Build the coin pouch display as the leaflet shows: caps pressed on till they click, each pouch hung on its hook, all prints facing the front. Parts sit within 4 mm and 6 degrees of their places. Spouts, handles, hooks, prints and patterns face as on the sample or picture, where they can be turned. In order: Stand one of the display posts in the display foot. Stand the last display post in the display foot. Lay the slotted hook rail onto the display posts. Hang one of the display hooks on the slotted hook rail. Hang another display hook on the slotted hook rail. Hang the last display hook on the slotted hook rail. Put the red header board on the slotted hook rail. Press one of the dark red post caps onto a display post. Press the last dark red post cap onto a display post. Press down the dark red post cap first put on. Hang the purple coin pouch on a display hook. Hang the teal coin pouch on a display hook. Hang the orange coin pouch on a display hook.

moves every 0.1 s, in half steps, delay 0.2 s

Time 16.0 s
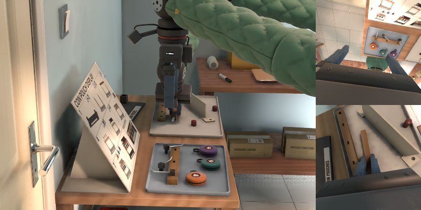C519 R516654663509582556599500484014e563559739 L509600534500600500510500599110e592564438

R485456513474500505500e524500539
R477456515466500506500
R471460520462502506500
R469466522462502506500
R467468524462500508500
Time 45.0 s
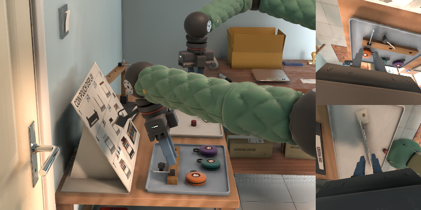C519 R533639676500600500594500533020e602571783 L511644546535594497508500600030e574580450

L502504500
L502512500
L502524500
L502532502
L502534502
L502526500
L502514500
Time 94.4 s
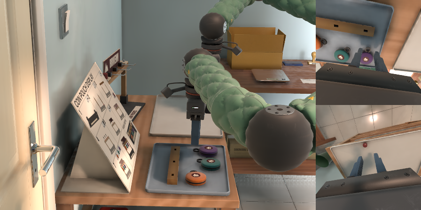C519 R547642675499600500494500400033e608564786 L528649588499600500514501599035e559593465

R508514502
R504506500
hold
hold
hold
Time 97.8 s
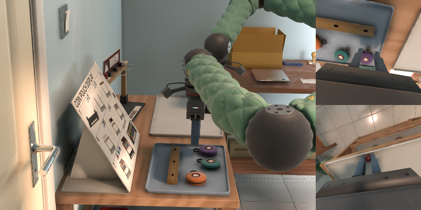C519 R550654676500600500489500401016e607569786 L528649588499600499514501599035e559593465

R454440509502474500500e479480483
R439438511500466500500e477478481
R427440514500460500500e473482479
R423444514500460500500e467486476
R421448514500460500500e460488470
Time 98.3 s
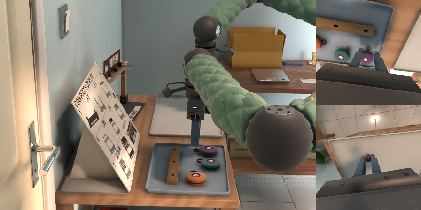C519 R537639679501600500515500401016e606563784 L528649588499600500514501599035e559593465

R421450514500462502500
R419450517500460502500
R419452517500460502500
R419458517500462500500
R417458517502462500500e448492457
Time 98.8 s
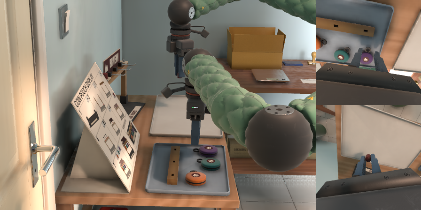C519 R516627683501600500548500412016e600559779 L528649588499600499514501599035e559593465

R417460515500460502500
R417460517500460502500
R415464517500460500500
R413466517500460500500
R419472517500464502500e441504445
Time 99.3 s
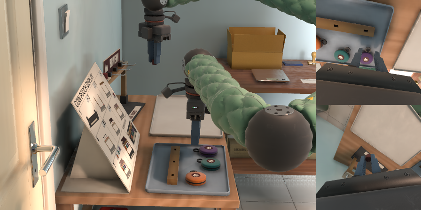C519 R493616688501600500576499435016e591556771 L528649588499600499514501599035e559593465

R425478516500466502500
R435486514502472502500
R448498509502480502500
R464508506500488502500
R480516505
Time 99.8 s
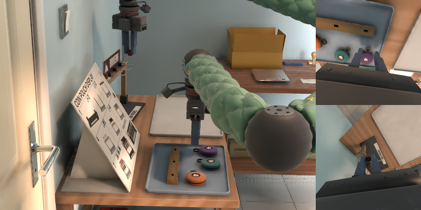C519 R475612692501600501590500457016e582556763 L528649588499600500514501599035e559593465

R494512502500498500500
R500504502
hold
hold
hold
hold
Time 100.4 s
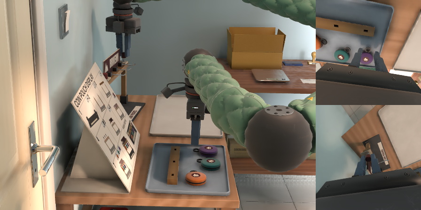C519 R472614693500600501592500460016e581557762 L528649588499600500514501599035e559593465

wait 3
R502504502
R502510502498500502500
R502514502
R502514500
R502518500
R502522500
R504524500
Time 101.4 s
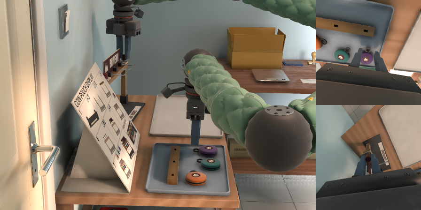C519 R472617693500600500592500460016e581559763 L528649588499600500514501599035e559593465

R504532500
hold
R500530502
hold
hold
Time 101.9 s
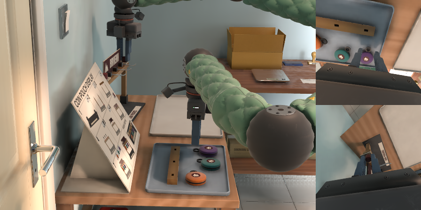C519 R472618693499600500592501460017e581560763 L528649588499600500514500599035e559593465

R504522502
R504514502
R504506502
R504498502
R506496502
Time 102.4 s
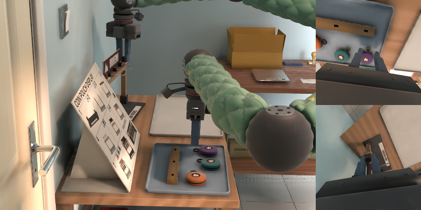C519 R471619693499600500592501460016e581560763 L528649588499600500514500599035e559593465

R506496500
hold
hold
hold
hold
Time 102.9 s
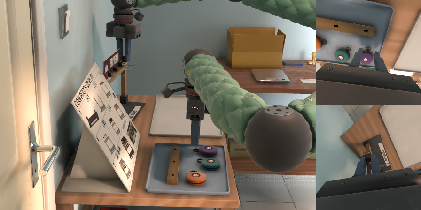C519 R472618693499600500592501460016e581560763 L528649588499600500514501599035e559593465

R502498500500500498513
hold
hold
hold
hold
hold
